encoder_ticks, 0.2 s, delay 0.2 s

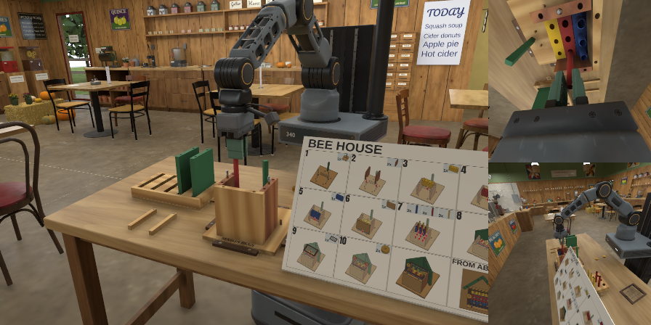R joints -6 45 79 0 57 -98, 603 53 218, -1 0 -100, 97 23 -1, 12. Torso joints 578. Base. Camera 1210 562 468, -74 -59 -33, -62 78 -3
1985,2554,2942,2051,2700,933,12,578,0,0,2048

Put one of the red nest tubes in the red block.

1985,2558,2945,2048,2690,931,10,578,0,0,2048
